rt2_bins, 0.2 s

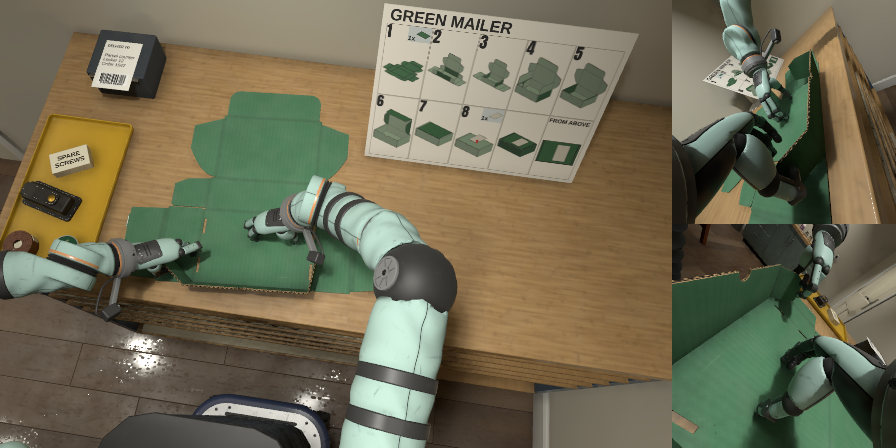R 511 -43 15, 0 -2 -100, 0 100 -2, 59, tips 13 3 104, 18 75 105, 3 75 105. L 432 109 45, 11 -13 -98, -59 79 -17, 26, tips 13 -13 90, 13 -65 91, 5 -37 62. Base. Camera 214 -200 950, 34 5 -94, 14 -99 0

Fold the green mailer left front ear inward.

0 128 128 128 128 128 128 53 128 128 128 128 128 128 128 129 129 134 114 132 129 128 93 172 129 128 128 128 128 128 128 128 128 128 128 128
